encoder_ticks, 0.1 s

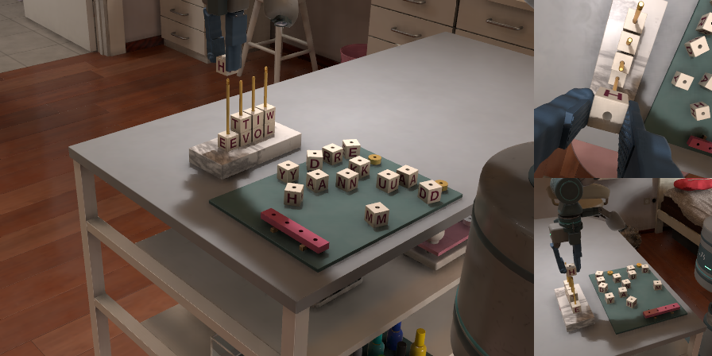R joints -8 54 68 -1 59 -89, 708 90 214, 1 0 -100, -99 -14 -1, 29. Torso joints 220. Base. Camera -387 827 679, 70 -53 -47, -59 -81 2
1952,2658,2816,2041,2718,1031,29,220,0,0,2048

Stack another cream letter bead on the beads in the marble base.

1952,2659,2819,2041,2713,1030,25,220,0,0,2048
